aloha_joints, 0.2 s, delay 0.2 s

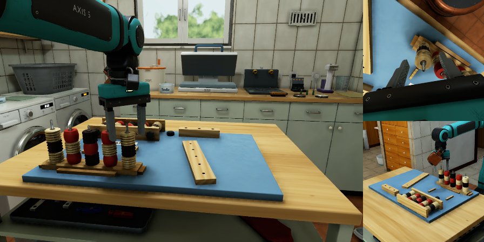R joints 7 -16 110 0 85 -49, 492 -54 1002, 0 0 -100, -67 74 0, 66. Camera -37 -218 1180, 96 6 -26, 6 -100 0
[0.125, -0.275, 1.925, 0.000, 1.486, -0.858, 0.60]

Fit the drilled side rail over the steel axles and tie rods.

[0.179, -0.245, 1.801, 0.000, 1.581, -0.814, 0.60]
